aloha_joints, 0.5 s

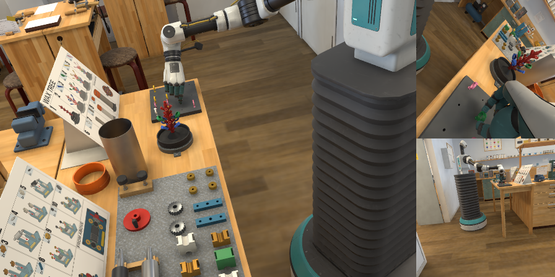R joints 13 60 64 95 -80 -96, 385 -570 892, 15 -7 -99, 41 91 0, 7, tips 15 31 124, 15 62 125, 6 44 67, -10 41 60, -22 41 54. Torso joints 413. Base. Camera 870 633 1657, -34 -72 -60, -83 53 -16
[0.221, 1.049, 1.110, 1.661, -1.398, -1.670, 0.07, 0.015, 0.031, 0.124, 0.015, 0.062, 0.125, 0.006, 0.044, 0.067, -0.010, 0.041, 0.060, -0.022, 0.041, 0.054, 0.413, 0.000, 0.000, 0.000]

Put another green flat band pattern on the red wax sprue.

[0.194, 1.088, 1.155, 1.700, -1.388, -1.634, 0.00, 0.015, 0.034, 0.123, 0.015, 0.060, 0.125, 0.006, 0.044, 0.068, -0.010, 0.041, 0.060, -0.022, 0.041, 0.054, 0.413, 0.000, 0.000, 0.000]
